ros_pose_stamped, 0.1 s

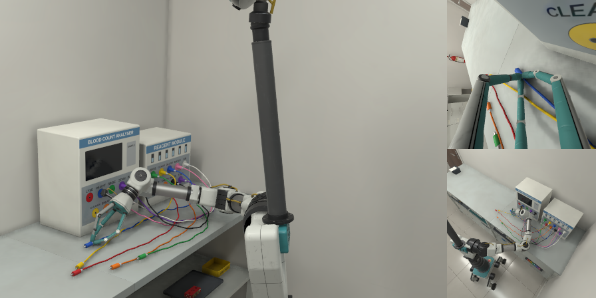R 684 -228 918, 34 71 -62, -27 -55 -79, 2, tips 0 -6 197, 8 3 198, -7 2 199. Base. Camera -2 1280 1660, 15 -96 -23, -98 -17 6
pose: {position: {x: 0.6839, y: -0.2283, z: 0.9175}, orientation: {x: -0.876, y: 0.202, z: -0.098, w: 0.427}}
gripper: {position: 0.0016}
thumb: {thumb_x: 0.0000, thumb_y: -0.0056, thumb_z: 0.1969}
index: {index_x: 0.0077, index_y: 0.0030, index_z: 0.1984}
middle: {middle_x: -0.0074, middle_y: 0.0021, middle_z: 0.1987}
base: {forward: 0.0000, left: 0.0000, turn_left: 0.000}

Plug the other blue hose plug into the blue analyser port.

pose: {position: {x: 0.6846, y: -0.2276, z: 0.9191}, orientation: {x: -0.876, y: 0.206, z: -0.097, w: 0.426}}
gripper: {position: 0.0355}
thumb: {thumb_x: 0.0000, thumb_y: -0.0254, thumb_z: 0.1992}
index: {index_x: 0.0219, index_y: 0.0129, index_z: 0.1994}
middle: {middle_x: -0.0220, middle_y: 0.0130, middle_z: 0.1991}
base: {forward: -0.0001, left: 0.0001, turn_left: 0.000}
